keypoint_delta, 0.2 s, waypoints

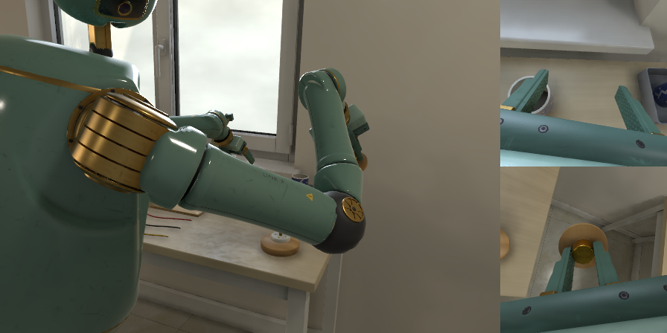R 235 219 871, 46 76 46, 84 -54 4, 27. L -26 354 1372, 41 68 61, 82 0 -57, 90. Base. Camera 477, 1 27 96, 100 -3 0

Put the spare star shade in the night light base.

R500500500522485501478513499 L458505515494502510487501499 B500500500
